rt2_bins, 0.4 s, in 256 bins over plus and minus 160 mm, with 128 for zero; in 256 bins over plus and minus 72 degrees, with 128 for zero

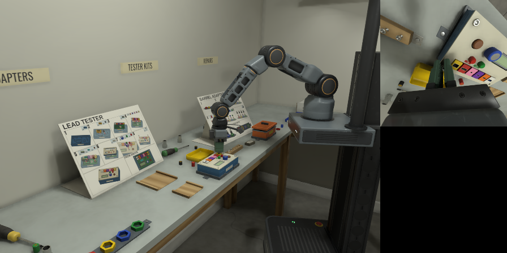R 542 204 65, 0 3 -100, -23 97 3, 7. Base. Camera 480 1469 540, 15 -95 -28, -99 -16 -1

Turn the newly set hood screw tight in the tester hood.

0 128 128 128 127 131 38 254 128 128 128
